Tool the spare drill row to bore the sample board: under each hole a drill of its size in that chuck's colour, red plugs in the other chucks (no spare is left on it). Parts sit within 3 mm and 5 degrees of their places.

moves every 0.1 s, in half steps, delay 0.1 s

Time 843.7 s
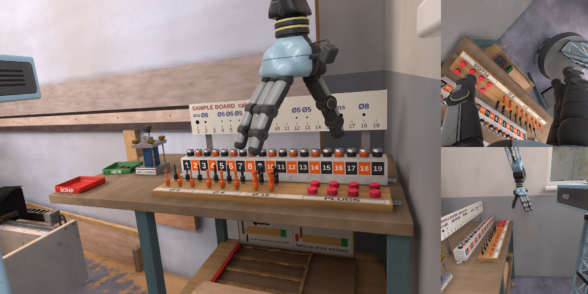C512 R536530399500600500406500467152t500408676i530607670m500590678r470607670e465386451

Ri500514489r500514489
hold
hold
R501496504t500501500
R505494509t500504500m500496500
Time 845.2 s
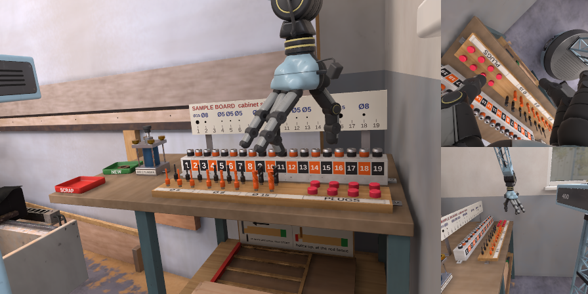C512 R545538418501600500407501463108t500430676i530625657m500561678r470625657e465394458

R522532549500494498500t500508500m500488500
R522532549500494500500t500509500m500488497
R522532549t500509500m500488492
R520534547502496498500t500509500m500489487
R520536545502494498500t500509500m500490486
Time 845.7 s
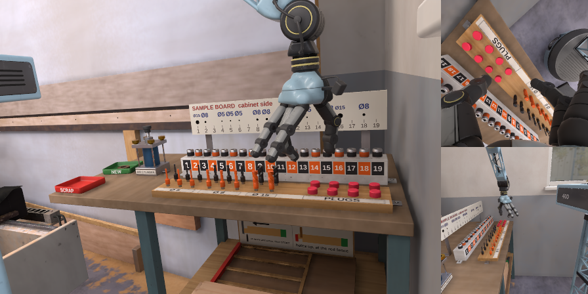C512 R551546431501600500409501459078t500441676i530625657m500542672r470625657e467403463

R521536543500494498500t500509499m500491490
R520540545500496498500t500509495m500497495
R519540543500496498500t500510490m500497498
R517540537502496498500t500511486m500496499e509540511
R514540530502496498500t500511486m500496500
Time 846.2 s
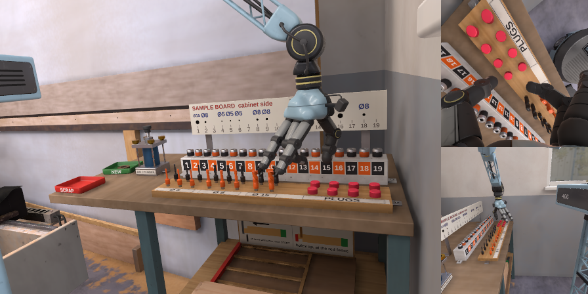C512 R557556442502600500411502455053t500456670i530625657m500532660r470625657e469413467

R509538521502496498500t500510490
R506534513500496498500t500505499m500498499
R501526504i500495504m500489496r500495504
R500520502500498498500t500496501i500501500m500500501r500501500
R500512500t500500498i500501499m500503501r500501499
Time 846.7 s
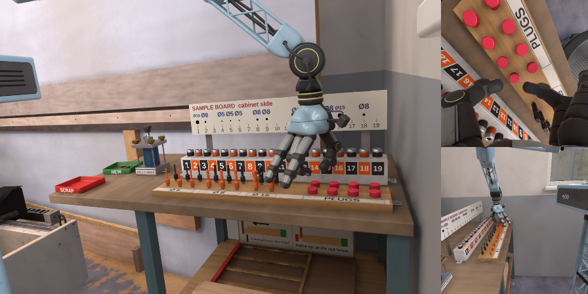C512 R559565446502600501412502452034t500466660i530622659m500523658r470622659e471421468

R500508498t500501498
R500506500
Rt500503499
Rt500503500
hold
hold
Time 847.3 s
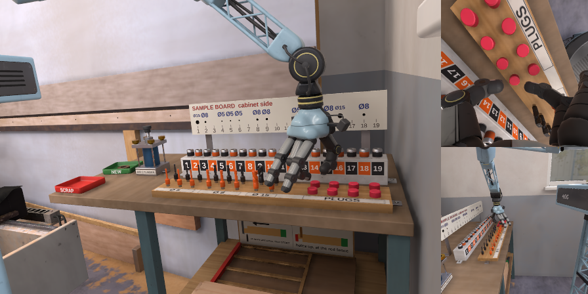C512 R559567446503600501413503452037t500468658i530624657m500529660r470624657e472422468

R498502502
R498508502
R498512502
R498512502
R498510500
R500512500
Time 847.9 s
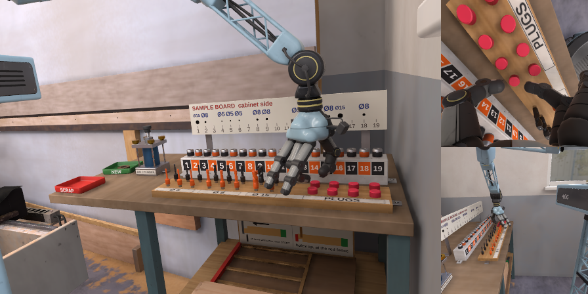C512 R558569447503600501413503452036t500469658i530624657m500529660r470624657e473423468

R500512500
R500512500
R500510500
R500510498
R500512500
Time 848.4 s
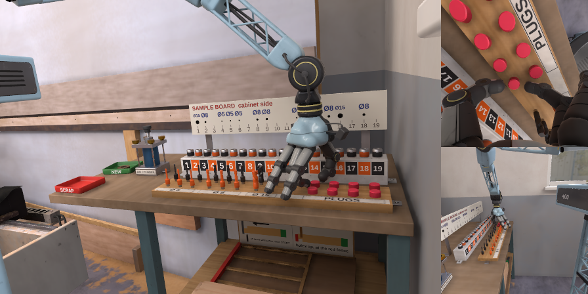C512 R558572447503600501413503452036t500469658i530624657m500529660r470624657e473425468

R500512500
R500512500
R500500500m500500501r500499501
R500498500m500500502
Rr500500501
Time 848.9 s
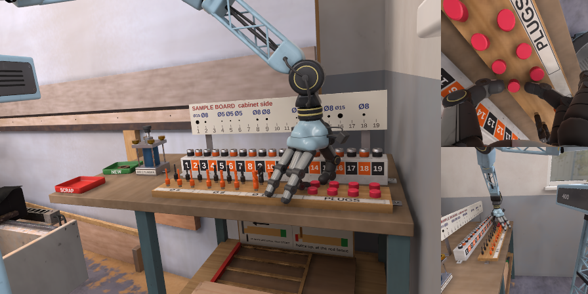C512 R558574447503600501413503452036t500469658i530624657m500528659r470625657e474427468

hold
hold
hold
Rt500501500m500499501
Rt500505500m500496501r500501499
Rm500495500
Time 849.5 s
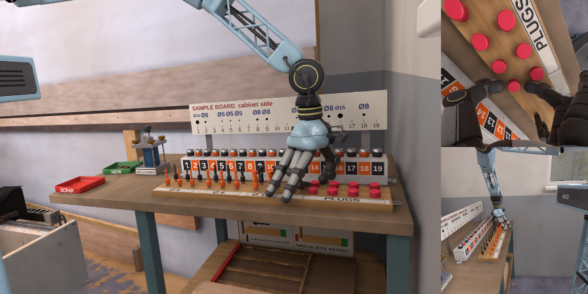C512 R558574447503600501413503452035t500470658i530624657m500528660r470624658e474426468

Rt500505500m500495500
Rm500495500
Rt500503499m500495500
Rt500503499m500495500
Rt500504499m500495500
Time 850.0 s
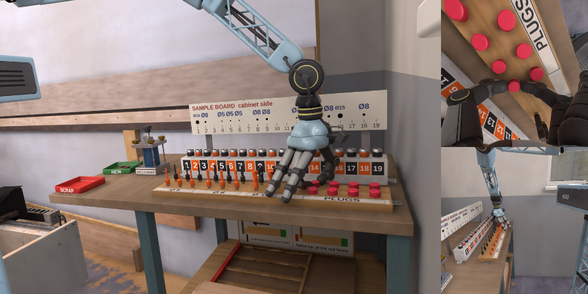C512 R558574447503600501413503452022t500475658i530624657m500520660r470624658e474426468

Rt500503498i500498502m500493497r500499500
Rt500509495i500494505m500484491r500496503
Rt500514492i500493506m500476485r500493506
R500502500i500492506m500478486r500491508
Rt500515493i500492506m500476487r500490508
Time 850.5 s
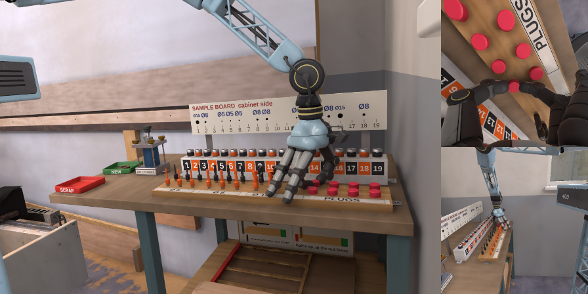C512 R558574446502600501413502451017t500477657i530619662m500518659r470620661e474427468

Ri500492506r500490508
Ri500492505
Ri500492505m500476486r500489508
Ri500492505
Ri500492505
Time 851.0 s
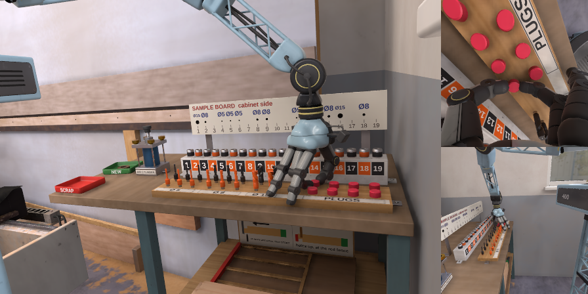C512 R558573446501600501413501451017t500478657i530607670m500518660r470618663e474427468

R502502502i500492504r500491507
R502486500i500493503
R502462502
R498432504i500495502m500476485
R489406509
